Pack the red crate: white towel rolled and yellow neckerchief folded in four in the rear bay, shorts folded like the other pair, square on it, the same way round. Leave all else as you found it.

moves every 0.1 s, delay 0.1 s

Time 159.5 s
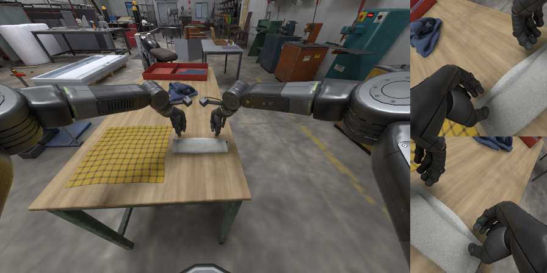C542 R512600371493598484477514596025t515527624i521567626m504567625r487568622l473569609e576530300 L473600370507598484479486403026t515473624i521433625m504433625r487432622l473431609e414533295

R500501494502500500500t500489500i500511500m500512500r500511500l500512500 L501501494502500500500t500512500i500488500m500489500r500488500l500488500
R501501493502500500500t500484500i500516500m500516500r500515500l500514500 L500501493503500500500t500516500i500484500m500484500r500487500l500486500
R501501493502500500500t500483500i500517500m500517500r500517500l501513500 L500500493t500517500i500483500m500483500r500485500l501487500
R501501494503500500500t500482500i500517500m500517500r500517500l500512498 L500501493502500500500t500517500i500483500m500483500r500483500l501488498
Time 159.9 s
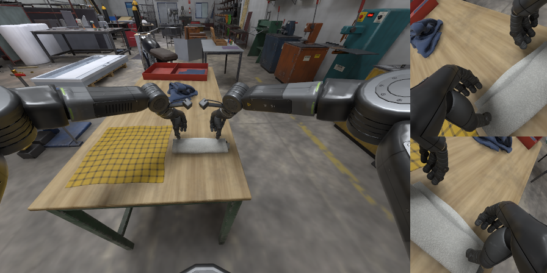C542 R512601369493599486476512596047t515516624i521578626m504579625r487579622l472581610e577529299 L473601369507599486479488403048t515484624i521421625m504422625r487422622l472419610e412532294

R501501494t500482500i500517500m500517500r500517499l500512496 L500502493502500500500t500517500i500485500m500483500r500481500l500488496
R500501493502500500500t500485499i500514499m500514500r500515499l500512495 L500502494502500500500t500515499i500486499m500486500l499488495
R500502493502500500500l499510495 L501501493502500500500r500491499l499490495
R500502493503500500500r500504500 L501501493503500500500
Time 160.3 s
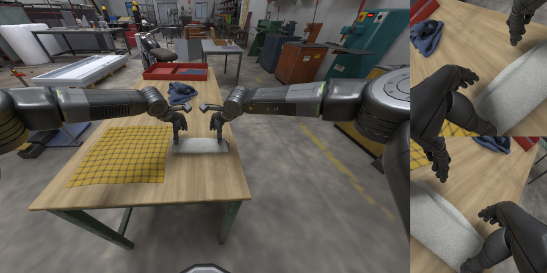C542 R512602367493599489477509597096t515492624i521603625m504602625r487603622l473600605e579528298 L473602367507599489479491403096t515508624i521397625m504398626r487399622l472400605e411531293

R501501494 L501501493
R501500493502500500500 L500501494502500500500
R501501493502500500500 L500501494502500500500
R500502493502500500500 L500502493503500500500
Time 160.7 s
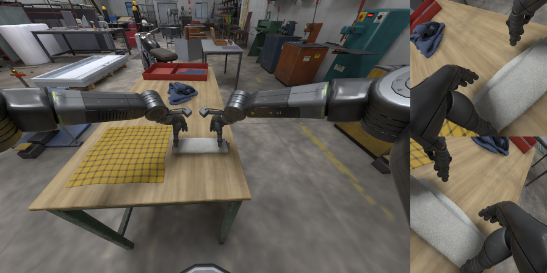C542 R512603365493599492477506597096t515490623i521604625m504604625r487605622l472600605e580527298 L473603365507599492479494402096t515510624i521396625m504396625r487396621l473400605e409530292

R500502494502500500500 L500501493
R500501494503500500500e505504500 L500501493502500501500e501496499
R501501494503500500500e507506500 L500501494502500501500e501496499
R501502493502500500500e505505500 L501502493502500500500e499498499
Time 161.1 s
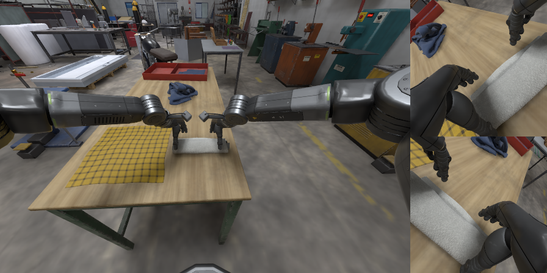C542 R512604363493600495477503597096t515490623i521604625m504604625r487605622l472600605e581526297 L473604363507600495479497402096t515510624i521396625m504396625r487395621l473400605e408529291

R501502493502500500500 L501502494502500500500
R500501495 L500502496502500500500
R500502498 L500502497
R500503499 L500503498
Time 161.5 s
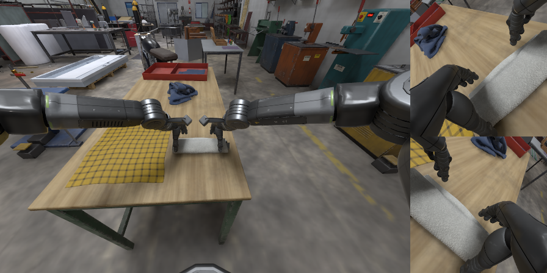C542 R513605361493600498477500597096t515490623i521604625m504604625r487605622l472600605e583527297 L473605361507600498479500402096t515510624i521396625m504396625r487395621l473400605e407528291

R500503499 L500503499
R501503498 L500503499
R500503498 L500502499
R500506498 L500505498
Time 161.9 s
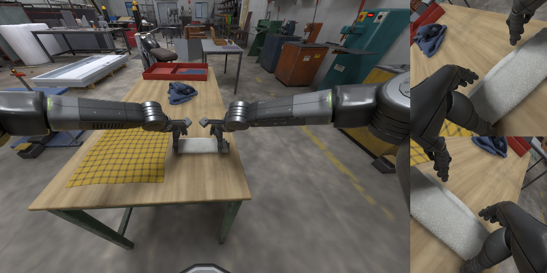C542 R513606361493600498477500597096t515490623i521604625m504604625r487605622l472600605e583527297 L473606361507600498479500402096t515510624i521396625m504396625r487395621l473400605e407529291

R500508499 L500508499e499510503
R501511499 L500511499e498515504
R500510499 L500510499e498513503
R500506499 L500507499e498510502
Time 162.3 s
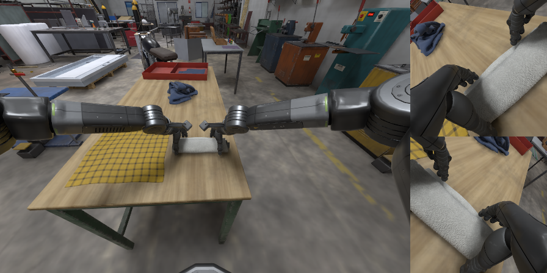C542 R513610361493600498477500597096t515490623i521604625m504604625r487605622l472600605e583529298 L473610361507600498479500402096t515510624i521396625m504396625r487395621l473400605e406532291

R500505499 L501505498e502506503
R500504499 L501503499e502503502
R500501500 L501501500e501502501
hold
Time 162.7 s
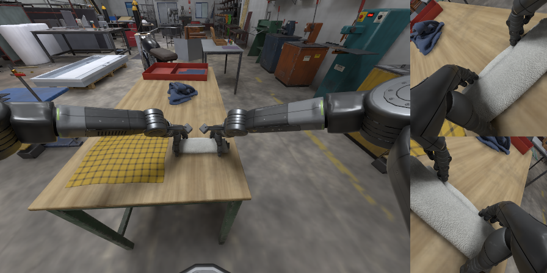C542 R513613361493600498477500597096t515490623i521604625m504604625r487605622l472600605e582531298 L473612361507600498479500402096t515510624i521396625m504396625r487395621l473400605e406535292

R500500499 L500500499
hold
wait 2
R500499499502500500500t500508501i500495501m500495500r500495500l500495503 L500500499501500500500t500493501i500507501m500505500r500506500l500505503
R500500499503500500500 L500500499503500500500
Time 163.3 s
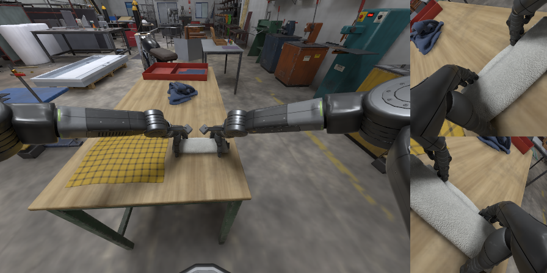C542 R513613361493600498477500597096t515490623i521604625m504604625r487605622l472600605e582531298 L473613361507600498479500402096t515510624i521396625m504396625r487395621l473400605e406535292

Rt500507501i500495500m500495500r500495500 Lt500494500i500506500m500505500r500506500
Rt500505500i500497500m500495500r500495500l500498501 Lt500496500i500504500m500505500r500506500l500502501
Rt500504500i500497500m500495500r500495500l500497501 Lt500496500i500504500m500505500r500506500l500503501
Rt500504500i500496500m500495500r500495500l500498501 Lt500495500i500505500m500505500r500506500l500502501
